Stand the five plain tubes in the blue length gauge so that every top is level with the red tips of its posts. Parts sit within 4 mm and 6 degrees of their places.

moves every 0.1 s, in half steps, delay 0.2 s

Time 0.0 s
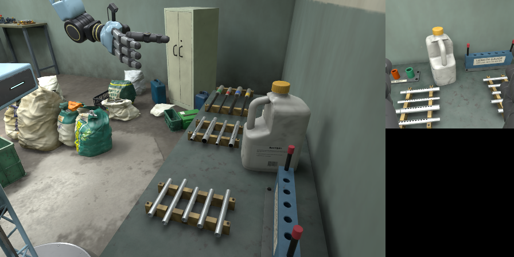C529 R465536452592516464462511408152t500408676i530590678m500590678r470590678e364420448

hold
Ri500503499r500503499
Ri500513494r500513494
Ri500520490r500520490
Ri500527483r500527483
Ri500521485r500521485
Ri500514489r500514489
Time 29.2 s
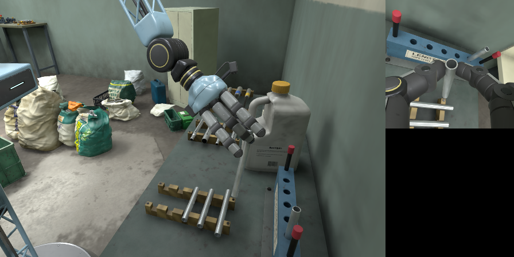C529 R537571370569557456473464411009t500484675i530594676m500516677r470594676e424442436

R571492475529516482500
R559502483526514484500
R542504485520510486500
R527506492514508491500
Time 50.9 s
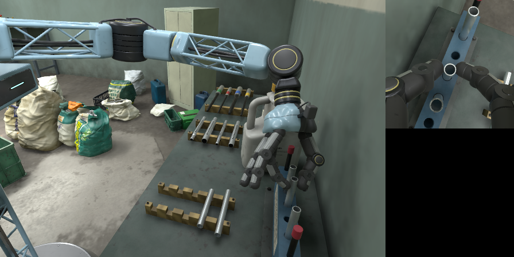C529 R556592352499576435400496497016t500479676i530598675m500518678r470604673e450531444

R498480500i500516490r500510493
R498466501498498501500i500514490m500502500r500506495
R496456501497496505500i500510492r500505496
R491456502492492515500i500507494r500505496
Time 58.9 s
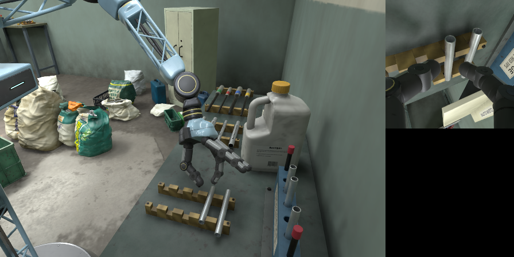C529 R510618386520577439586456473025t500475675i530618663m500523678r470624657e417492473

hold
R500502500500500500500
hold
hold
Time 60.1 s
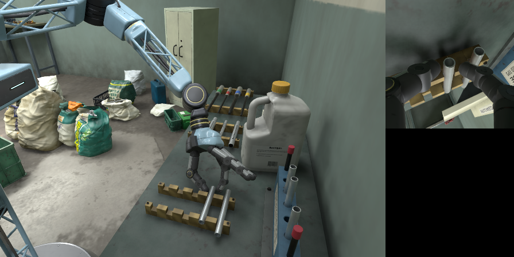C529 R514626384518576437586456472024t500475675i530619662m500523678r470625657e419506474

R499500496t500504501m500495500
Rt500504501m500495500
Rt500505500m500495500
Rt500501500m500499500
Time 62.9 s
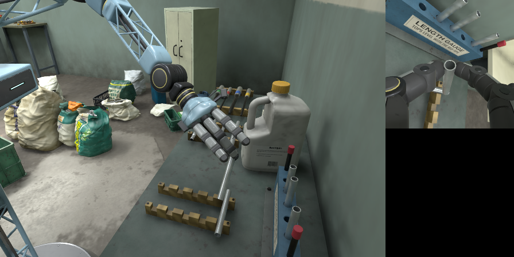C529 R528588378561554441481438424009t500482675i530595676m500514677r470599675e406492480

R561464496520524478500e506610510
R563464494520524478500
R561468492521524478500
R561474494521526478500
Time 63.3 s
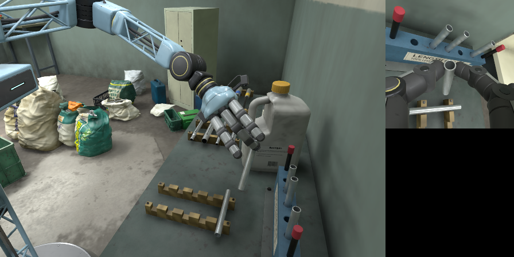C529 R540581377558553438459454422009t500482675i530595676m500514677r470599675e406514483

R559478495521526478500
R555484494522524476500
R553488494522524476500
R545496494521524478500
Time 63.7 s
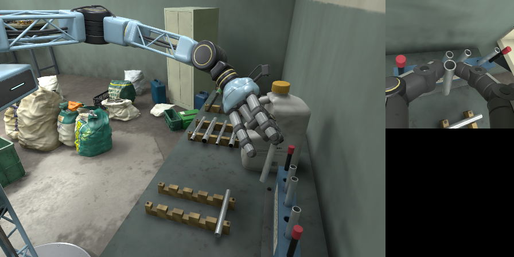C529 R552576375554554436438474426009t500482675i530595676m500514677r470599675e414525478

R538504496519522480500
R527506498516516483500
R519504498511512488500
R509502498
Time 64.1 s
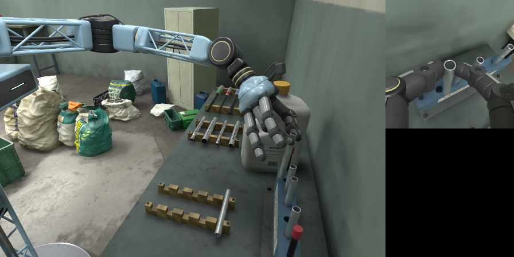C529 R560577374552556435425494435009t500482675i530595676m500514677r470599675e421532473

hold
hold
hold
R500500500t500525488m500462478
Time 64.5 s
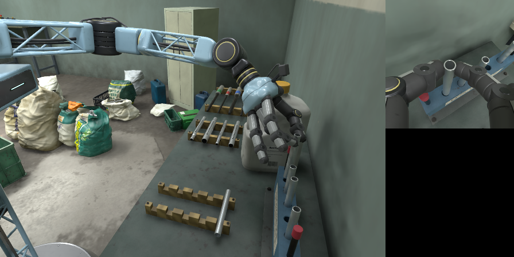C529 R561577374551556435423497437009t500482675i530595676m500514677r470599675e422533472

R500502500t500520491m500468483
R500504500t500517493m500474487
R500506500500502498500t500514495m500478490
R500508500t500512495m500480491
R498510500t500511496m500482493
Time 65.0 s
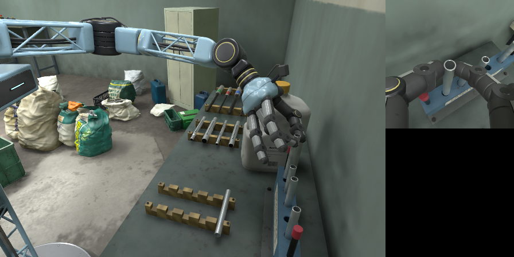C529 R562578374551556435423497436009t500482675i530595676m500514678r470599675e422533472

R498510500t500511496m500483493
R498510500500500498500t500510496m500484493
R500508500m500485494
R499508498
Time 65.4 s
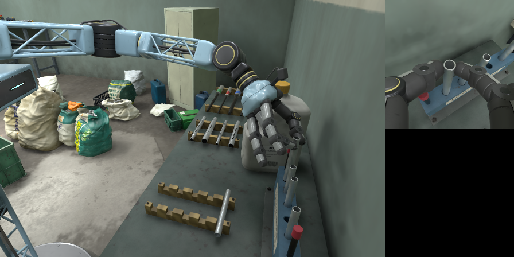C529 R561580374551555434422498437010t500481676i530595676m500515678r470599675e421535472

R499506498t500509497
Rm500486494
R500500500
R500500500
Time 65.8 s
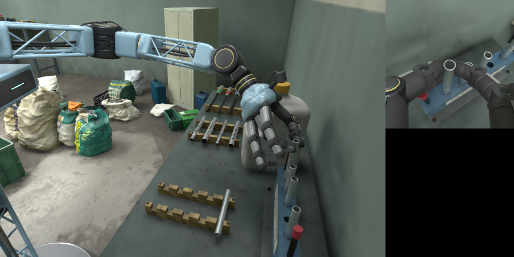C529 R561581374552555435422498437010t500481676i530595676m500515678r470599675e421536472

hold
R500500500
R500508500
R500516500503500503500
R500520498510502509500
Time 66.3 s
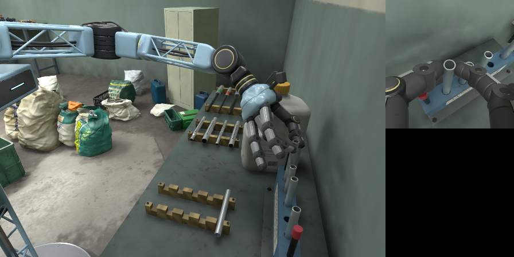C529 R561582374552555435422498437011t500481676i530595676m500515678r470599675e421536472

R503514497519504515500
R505508497525510518500
R504504499527516518500
R504502499527522518500
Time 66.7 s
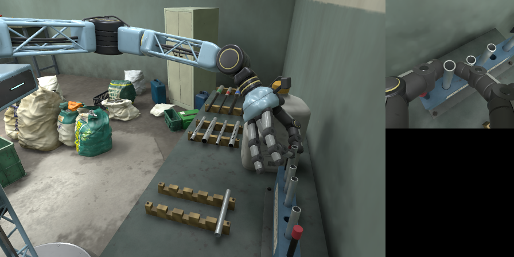C529 R562585374544566440420499440011t500481676i530595676m500515678r470599675e427528469

R504500499525526516500
R505504497525526514500
R505508497525526514500
R503508497526524512500
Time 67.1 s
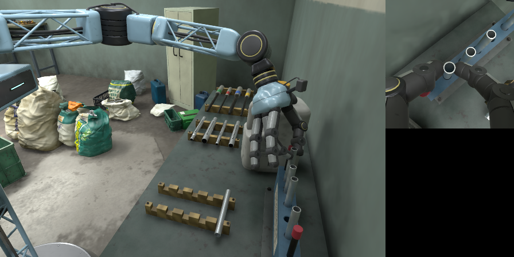C529 R562587374526580447411499454011t500481676i530595676m500515678r470599675e438520459

R505508497524524510500
R502512499519526506500
R502516499513526505500
R502518500507522504500
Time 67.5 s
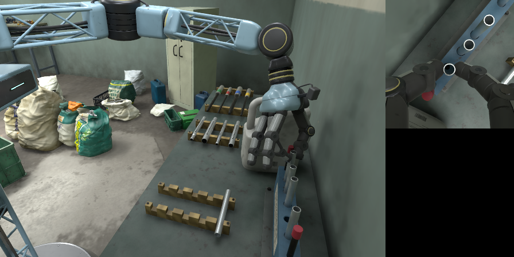C529 R562589373512589456404499472011t500481676i530595676m500515678r470599675e447515449

R502516500504518501500
R500512500
R500510498
hold
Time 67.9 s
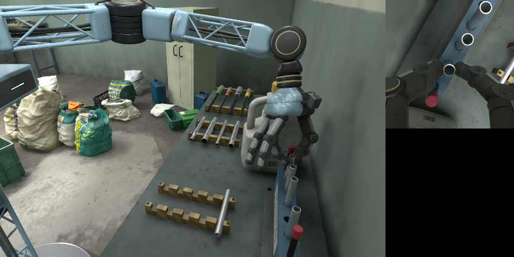C529 R562592374505591458401498484010t500481676i530595676m500515678r470599675e450517444

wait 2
R500506500t500507497m500489496
R500504500t500503499m500495499
Rt500499500m500499500
Rm500501500
Rt500499500
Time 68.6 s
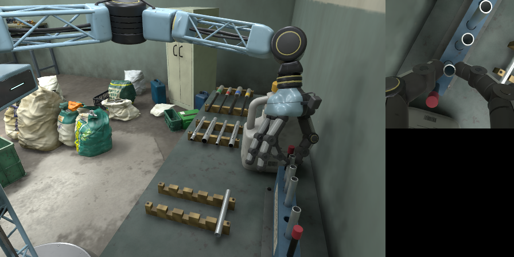C529 R563592374505591459401498484012t500481676i530595676m500515678r470599675e450517444

Rt500499500m500501499
Rt500497500m500502500
R498492500t500494500i500507497m500506500r500506497
R498482500t500495500i500518490r500514491
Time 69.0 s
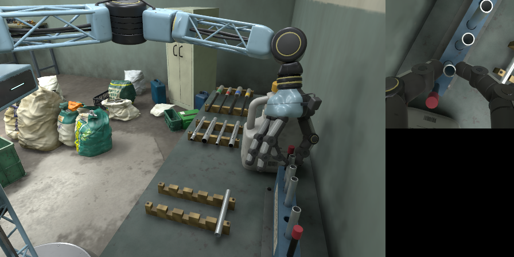C529 R563592374505591459401498484015t500479676i530595676m500517678r470599675e450517444

R498466500500498502500t500498500i500520488r500518488
R498458500499494504500i500518488r500515489
R496460499497484505500i500513491r500511491
R492470500496474509500i500509493
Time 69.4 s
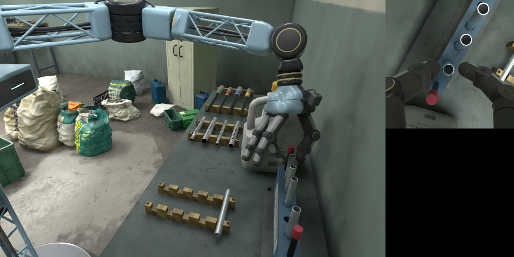C529 R562588374505591458402498483025t500475676i530612666m500523678r470615665e450514444

R489480502495466513500r500505496
R489486504495464513500i500503497r500503497
R489490504493462513500r500505496e485492521
R487492503493462513500i500501499r500505496e482494523
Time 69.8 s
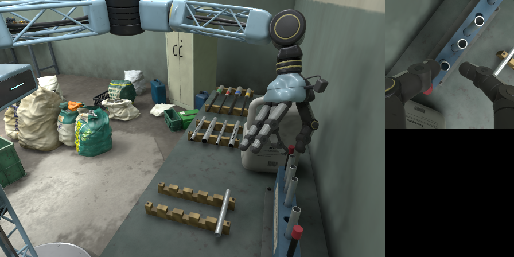C529 R561582374507590457407490464025t500475676i530623658m500523678r470619662e448510448

R485494503492464515500r500505496
R485496503492464515500r500504496
R485498505493464513500
R485500505491462512500r500502498
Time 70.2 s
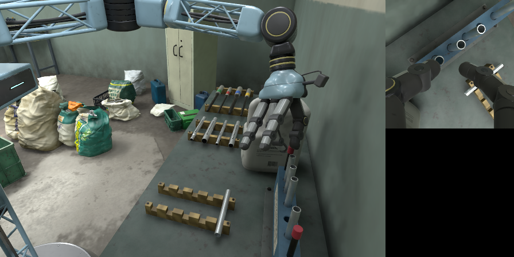C529 R558580375510589455422479441025t500475676i530625657m500523678r470623658e444508452

R483504504491462514500r500504496
R481508504491464514500
R481512504491464514500
R478512505491464512500
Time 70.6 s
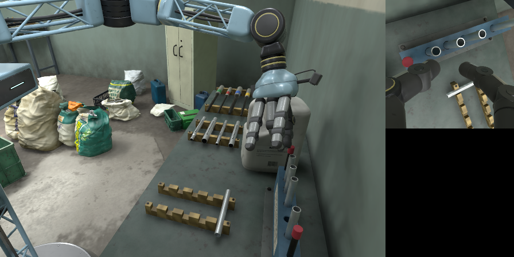C529 R555581375514587453443468424025t500475676i530625657m500523678r470622660e439505457

R478514505489464512500
R476518505489464514500
R476520505488464516500
R476520505489466514500
